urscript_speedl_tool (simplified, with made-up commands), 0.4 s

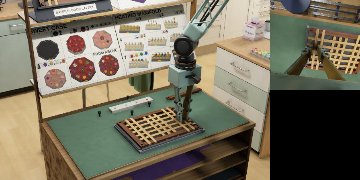R 209 887 1501, 0 100 0, -87 0 -50, 22. Base. Camera 950, 0 45 89, 100 0 0

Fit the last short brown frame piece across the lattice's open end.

speedl(in_tool([-0.083, -0.075, -0.059, 0.00, 0.00, -0.60]), a=5)
rq_move(223)
set_base([0.000, 0.000, 0.000])
